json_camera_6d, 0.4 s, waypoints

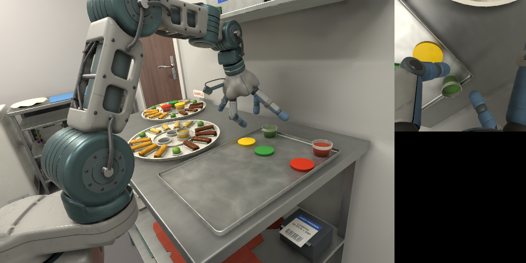R 170 -50 723, 38 77 51, 66 -61 44, 51, tips 0 -35 157, 124 0 138, 0 35 158, -124 0 138. Base. Camera 320, -14 -92 -37
{"arm": {"position": [0.170, -0.050, 0.723], "rotation": [-0.650, -0.174, 0.740, 0.661, -0.611, 0.436], "gripper": 0.051, "thumb": [0.000, -0.035, 0.157], "index": [0.124, 0.000, 0.138], "middle": [0.000, 0.035, 0.158], "ring": [-0.124, 0.000, 0.138]}, "base": [0.000, 0.000, 0.000]}

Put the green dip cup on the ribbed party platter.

{"arm": {"position": [0.228, -0.040, 0.713], "rotation": [-0.554, -0.226, 0.802, 0.716, -0.621, 0.320], "gripper": 0.051, "thumb": [0.000, -0.036, 0.157], "index": [0.124, 0.000, 0.138], "middle": [0.000, 0.035, 0.158], "ring": [-0.124, 0.000, 0.138]}, "base": [0.000, 0.000, 0.000]}
